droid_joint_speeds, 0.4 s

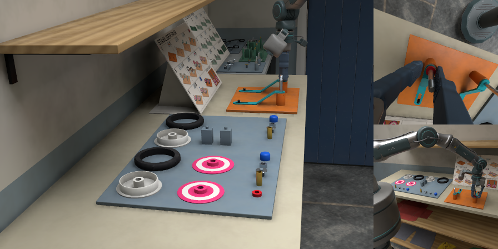R joints 73 72 55 5 57 -56, 252 -670 71, 5 10 -99, 34 93 11, 30. Torso joints 320. Base. Camera 818 1022 536, -10 -93 -34, -99 13 -5

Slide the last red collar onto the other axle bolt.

[0.00, -0.04, 0.03, 0.00, 0.00, 0.00, 0.66, 0.000, 0.000, 0.000, 0.000]
